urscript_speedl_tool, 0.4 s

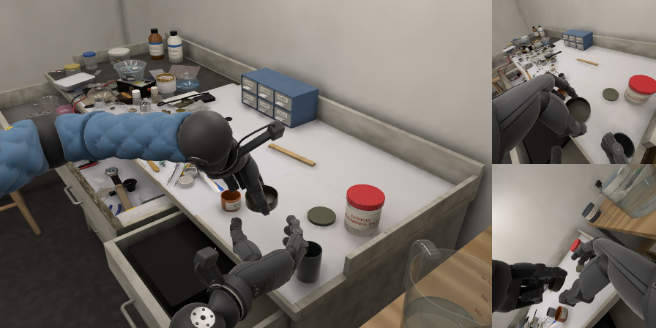R 26 451 543, -8 0 100, 99 13 8, 72, tips 17 2 124, 28 91 125, 6 90 124, -17 91 121. L 18 436 608, 42 91 4, 21 -5 -98, 34, tips 16 -12 124, 27 -80 125, 6 -45 64, -14 -43 57. Camera 567, -1 52 85, 100 1 0

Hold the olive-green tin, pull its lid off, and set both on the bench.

speedl(in_tool([0.002, 0.001, -0.184, 0.00, 0.00, 0.00]), a=5) # right
rq_move(63) # right
set_thumb([0.000, 0.000, 0.000]) # right
set_index([0.000, 0.000, 0.000]) # right
set_middle([0.000, 0.000, 0.000]) # right
set_ring([0.000, 0.000, 0.000]) # right
speedl(in_tool([0.017, -0.099, 0.087, 0.00, 0.00, 0.00]), a=5) # left
rq_move(204) # left
set_thumb([0.000, 0.000, 0.000]) # left
set_index([0.000, 0.000, 0.000]) # left
set_middle([0.000, 0.000, 0.000]) # left
set_ring([0.000, 0.000, 0.000]) # left
